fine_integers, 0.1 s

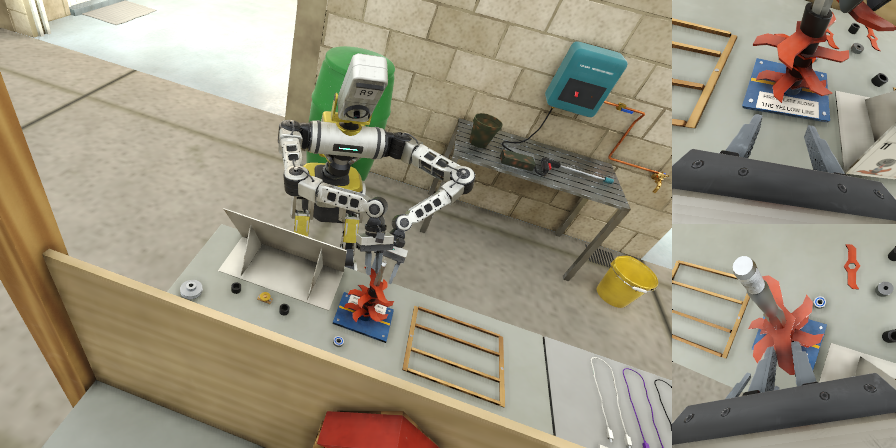R 604 50 196, 50 7 -87, 14 -99 0, 22. L 537 120 86, 66 -31 -68, -43 -90 0, 60. Base. Camera 1456 -336 1169, -72 19 -66, 10 98 18
60425,5044,19643,-29909,-2102,-8020,2229,53703,11974,8623,26647,-5968,11538,6029,0,0,0

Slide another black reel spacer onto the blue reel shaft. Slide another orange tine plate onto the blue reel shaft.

60422,5038,17811,-29895,-2097,-8037,7,53708,11958,8656,26646,-5968,11540,6029,-7,1,-3
